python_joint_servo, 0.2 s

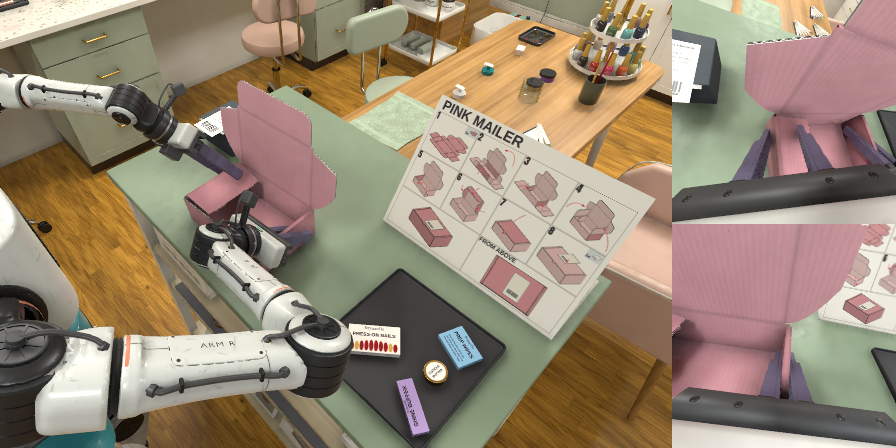R joints 65 33 -97 112 7 -79 95, 557 -102 26, 82 0 -58, -1 -100 0, 9. L joints 72 50 -81 110 59 -55 73, 552 122 78, 50 -36 -79, 0 -91 41, 47. Torso joints 388. Base. Camera 107 -594 776, 51 45 -74, 66 -75 0
right.servo_j([1.139, 0.568, -1.691, 1.960, 0.120, -1.383, 1.655])
right.gripper.move(0.009)
left.servo_j([1.259, 0.867, -1.420, 1.928, 1.034, -0.961, 1.266])
left.gripper.move(0.047)
torso.move(0.388)
base.move(0.000, 0.000, 0.000)

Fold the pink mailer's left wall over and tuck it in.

right.servo_j([1.120, 0.569, -1.711, 1.947, 0.054, -1.364, 1.678])
right.gripper.move(0.000)
left.servo_j([1.260, 0.810, -1.456, 1.952, 0.867, -1.055, 1.358])
left.gripper.move(0.045)
